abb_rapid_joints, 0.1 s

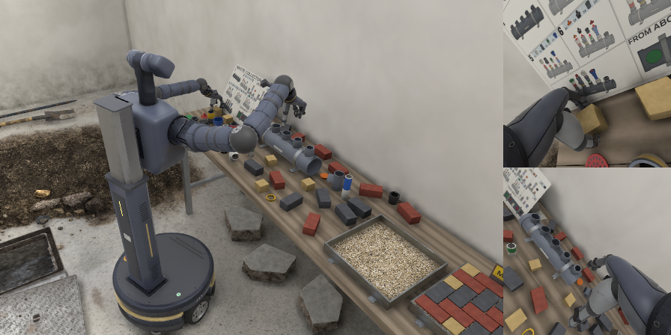R joints 35 116 -13 109 111 -68 12, 406 -467 1125, 0 0 -100, 100 0 0, 96, tips 15 -12 123, 23 106 124, 6 106 125, -10 40 66, -21 39 60. L joints 73 27 -70 45 63 -51 14, 766 273 809, 0 0 -100, -100 8 0, 57, tips 15 -11 124, 24 -83 126, 6 -83 125, -10 -40 66, -22 -39 60. Torso joints 609. Base. Camera -865 -1194 1875, 67 49 -56, 60 -80 2
T_ROB_R: MoveAbsJ [34.9,115.7,-13.5,108.8,111.0,-68.1,12.1], vmax, fine, tool0;
T_ROB_R: g_MoveTo 96.0;
T_ROB_R: Set_thumb [15.1,-12.3,123.0];
T_ROB_R: Set_index [23.2,105.5,124.3];
T_ROB_R: Set_middle [6.1,106.3,125.3];
T_ROB_R: Set_ring [-10.3,39.7,65.9];
T_ROB_R: Set_little [-21.4,38.7,60.0];
T_ROB_L: MoveAbsJ [72.9,27.3,-70.5,45.0,62.7,-51.2,14.3], vmax, fine, tool0;
T_ROB_L: g_MoveTo 56.7;
T_ROB_L: Set_thumb [15.0,-10.9,124.3];
T_ROB_L: Set_index [23.7,-82.6,125.6];
T_ROB_L: Set_middle [6.0,-82.8,125.1];
T_ROB_L: Set_ring [-10.2,-40.3,66.1];
T_ROB_L: Set_little [-21.8,-39.4,59.6];
Set_torso [608.5];
Set_base [0.0,0.0,0.0];

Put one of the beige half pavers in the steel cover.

T_ROB_R: Set_thumb [14.9,-12.0,123.1];
T_ROB_R: Set_index [23.1,105.6,124.3];
T_ROB_R: Set_middle [6.2,106.3,125.3];
T_ROB_R: Set_ring [-10.4,39.9,65.6];
T_ROB_R: Set_little [-21.5,39.2,60.3];
T_ROB_L: g_MoveTo 37.3;
T_ROB_L: Set_thumb [15.0,-22.0,124.3];
T_ROB_L: Set_index [23.7,-71.5,125.6];
T_ROB_L: Set_middle [6.0,-71.7,125.1];
T_ROB_L: Set_ring [-10.3,-39.9,65.4];
T_ROB_L: Set_little [-21.4,-39.3,58.9];
